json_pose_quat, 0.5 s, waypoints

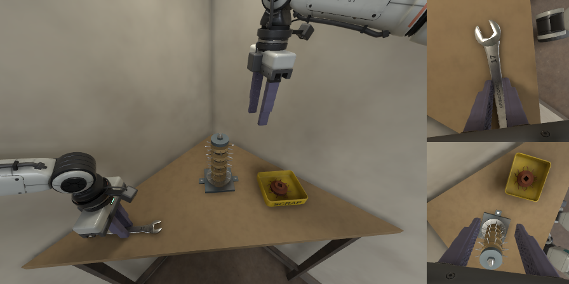R 532 -193 282, 0 0 -100, -100 -6 0, 60. L 380 219 14, 0 -1 -100, -100 7 0, 17. Base. Camera 155 -12 506, 76 -11 -64, -14 -99 0
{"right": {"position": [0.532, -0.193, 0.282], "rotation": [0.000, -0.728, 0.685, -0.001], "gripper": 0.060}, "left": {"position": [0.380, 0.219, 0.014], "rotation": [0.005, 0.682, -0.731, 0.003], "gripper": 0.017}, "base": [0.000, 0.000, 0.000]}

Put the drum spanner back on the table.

{"right": {"position": [0.531, -0.193, 0.282]}, "left": {"position": [0.380, 0.219, 0.012], "rotation": [0.003, 0.683, -0.731, 0.005], "gripper": 0.040}}
